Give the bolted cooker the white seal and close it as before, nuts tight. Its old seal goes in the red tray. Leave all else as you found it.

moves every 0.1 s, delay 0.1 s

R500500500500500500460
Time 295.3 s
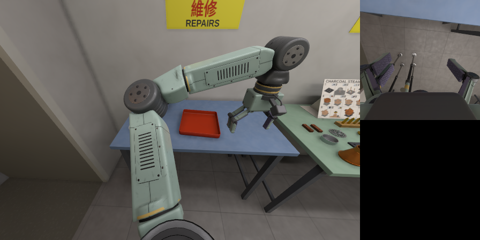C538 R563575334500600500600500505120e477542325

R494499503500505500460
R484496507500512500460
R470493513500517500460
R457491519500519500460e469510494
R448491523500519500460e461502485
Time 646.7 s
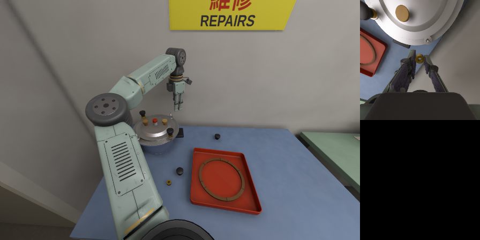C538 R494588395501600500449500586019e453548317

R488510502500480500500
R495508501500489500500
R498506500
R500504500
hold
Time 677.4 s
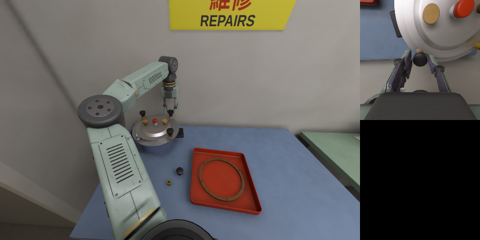C538 R486596396500600500400500500040e450548314

R500500500500444500500
R500500500500445500500e500500500
R500499500500445500500
R500500500500445500500e500500500
R499500500500445500500e499503501
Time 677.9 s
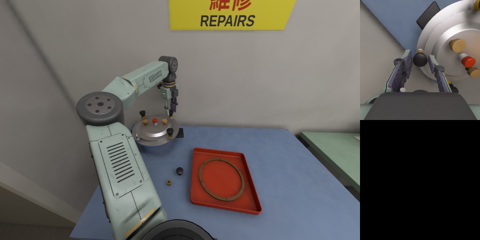C538 R486595396500600500444500417040e451546314

R500500500500449500500
R500500500500467500500
hold
R500500500500498500500
R500500500500500500482
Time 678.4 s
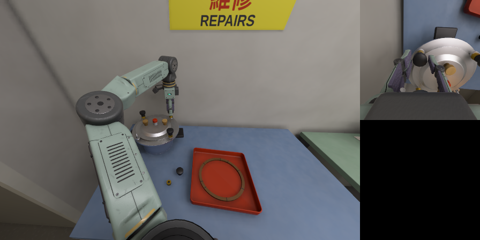C538 R486595396500600500509500400040e451545314

R500500500
hold
hold
hold
hold
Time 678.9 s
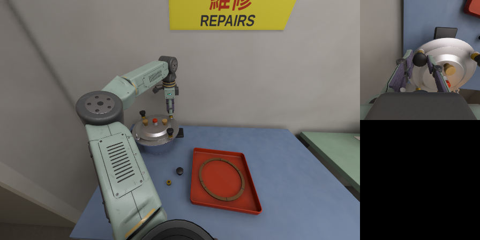C538 R486595396500600500509500400033e451545314

hold
hold
R500500500500504500500
R500500500500523500500
R500500500500544500500
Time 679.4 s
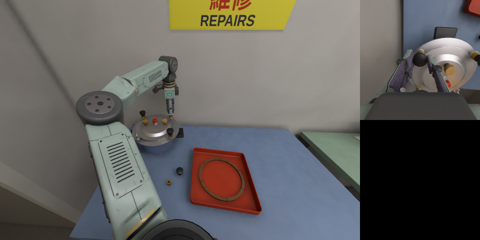C538 R486595396500600500507500400032e451545314

R500500500500555500500
R500500500500557500500
R500500500500558500500
R500500500500557500500
R500500500500559500500
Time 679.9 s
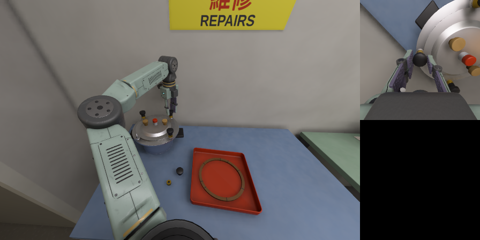C538 R486595396500600500426500432032e450549315

R500500501500558500500
R500500501500559500500
R500500500500557500500
R500500500500558500500
R500501500500557500500
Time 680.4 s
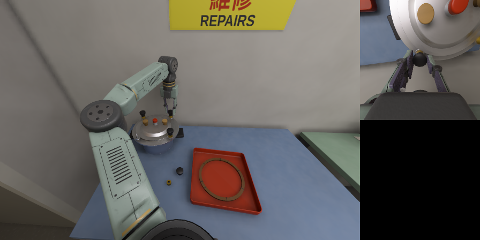C538 R486595396500600500404500530032e449553316

R501501500500559500500
R501501500500558500500
R501501500500559500500
R501501500500558500500
R501501500500559500500
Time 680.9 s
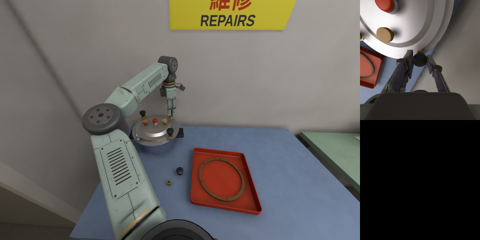C538 R486595396500600500475500597032e449556317

R501501500500557500500
R501501500500558500500e500497499
R501501500500557500500
R500501500500557500500
R500501500500556500500
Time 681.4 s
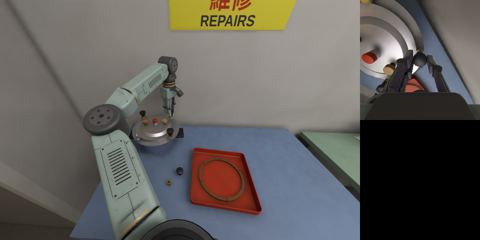C538 R486596396500600500571500571032e449557317

R500501499500543500500
R500501499500528500500
R500501499500515500500
hold
hold
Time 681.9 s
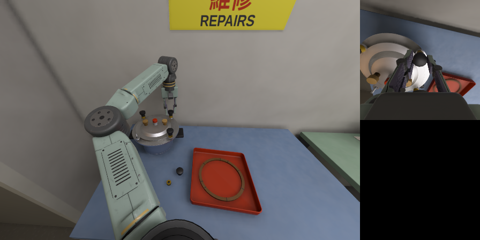C538 R486596396500600500599500513032e448558317

R500500500500506500500
R500500500500510500500
R500500500500509500500
hold
hold
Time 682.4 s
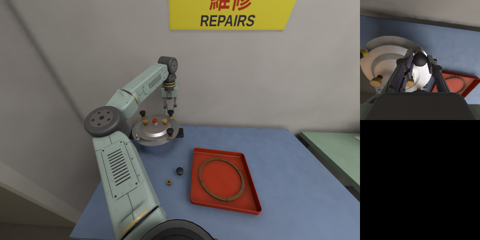C538 R486596396500600500600500506032e448559317

R500500500500502500511
hold
hold
hold
R500499500
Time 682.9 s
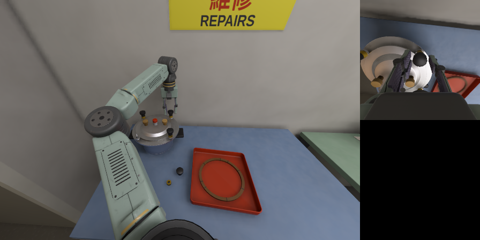C538 R486596396500600500600500504043e448559317

R500490500
R500480499500500500489
R501476492500499500500
R500478481500497500500
R500484465500496500500
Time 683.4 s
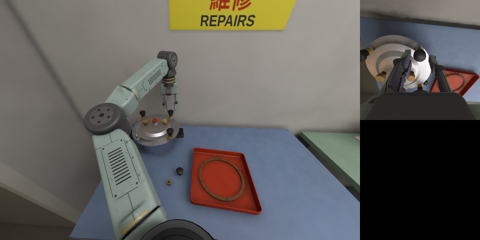C538 R486589395500600500600500504039e449555317

R500490451500495500500
R500496440499494500500
R500498436499494500500e466493461
R501500433499494500500e469482452
R501500433499495500500e473483452
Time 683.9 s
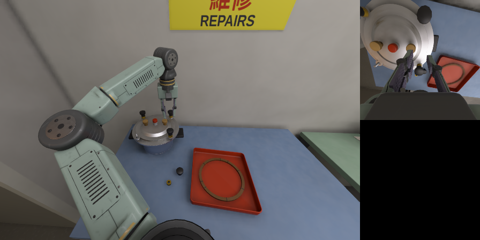C538 R487585370500600501599500513032e434552302

R501501431498495499500e475491453
R501500433498495499500
R501501437498494499500
R500503441499494500500
R500512450499494500500
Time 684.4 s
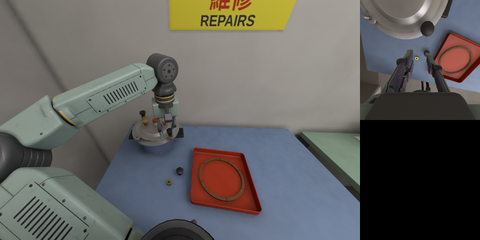C538 R487584336500600501597500522032e422547278

R500524459499495499500e487510470
R501541470498495499500e488515478
R500554478498494499500e489521484
R500561487499494500500
R500563492500495500500
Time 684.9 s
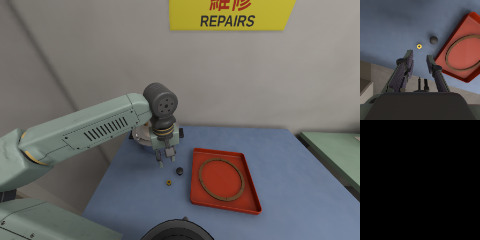C538 R487600317500600500595500532032e415554264

R501555496500495500500
R501545499500495499500
R500532500500495500500
R500521500
R500511500500498500500
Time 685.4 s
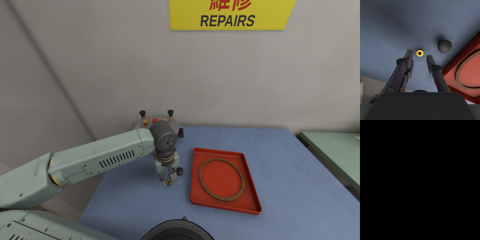C538 R488627314500600500591500541032e412564264

R500506500
hold
hold
hold
R500508500
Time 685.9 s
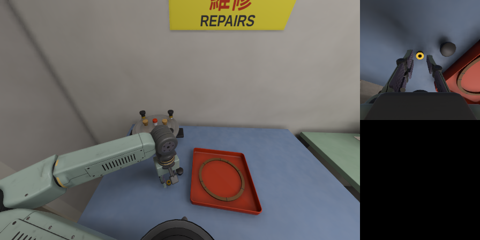C538 R488630314500600500591500542032e412566265

R500515500
R500514500
R500509500
hold
hold
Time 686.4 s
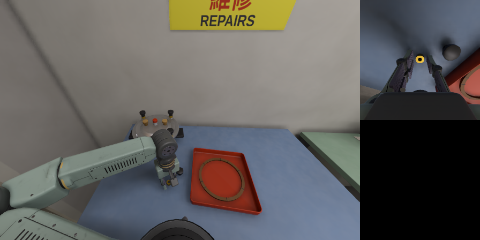C538 R488635314500600500591500542032e412568265

hold
R500500500501500500482
hold
hold
hold
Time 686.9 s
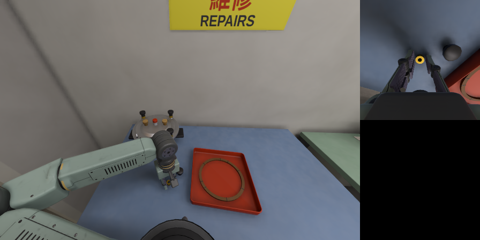C538 R488635314500600501591500542023e412568265

hold
hold
R500500500500500500493
R500500500500500500504
hold
